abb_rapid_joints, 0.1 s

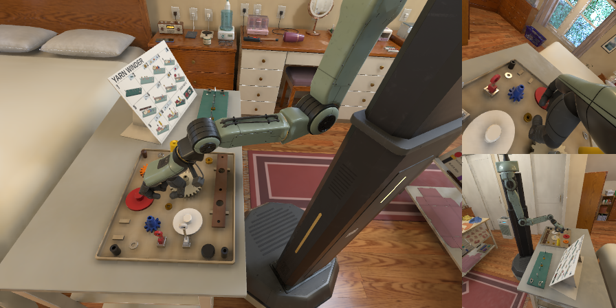R joints -86 1 97 -13 -63 22, 139 506 52, 0 0 -100, 40 92 0, 13, tips 22 34 129, 23 79 130, 8 52 90, -13 48 80. Torso joints 713. Base. Camera -282 526 630, 62 -35 -70, -45 -89 5
MoveAbsJ [-85.9,0.9,97.2,-13.0,-63.4,21.5], vmax, fine, tool0;
g_MoveTo 12.6;
Set_thumb [22.3,34.0,129.1];
Set_index [23.4,79.0,130.3];
Set_middle [7.9,52.3,89.6];
Set_ring [-13.4,48.4,79.7];
Set_torso [712.6];
Set_base [0.0,0.0,0.0];

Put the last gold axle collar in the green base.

MoveAbsJ [-85.2,0.8,97.2,-11.1,-62.7,18.3], vmax, fine, tool0;
g_MoveTo 12.4;
Set_thumb [22.4,33.6,128.4];
Set_index [23.4,79.0,130.6];
Set_middle [7.8,52.4,89.8];
Set_ring [-13.4,48.0,79.7];
Set_base [0.1,0.0,0.0];
